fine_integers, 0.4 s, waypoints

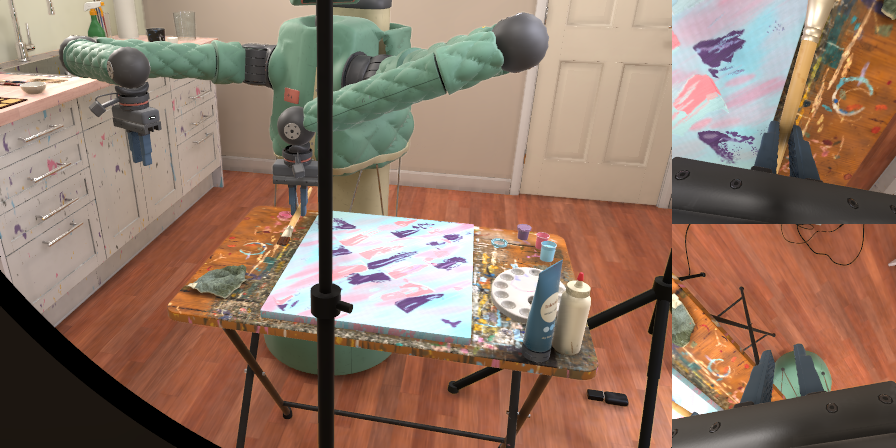R 746 -20 217, 0 0 -100, 0 -100 0, 24. L 545 282 90, 0 0 -100, 45 -89 0, 13. Camera 1556 1085 667, -74 -51 -43, -57 82 0
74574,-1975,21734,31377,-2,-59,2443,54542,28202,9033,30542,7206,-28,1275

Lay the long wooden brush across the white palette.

74513,-1976,21779,31383,7,-49,2443,50241,42921,9299,31129,4563,-42,887
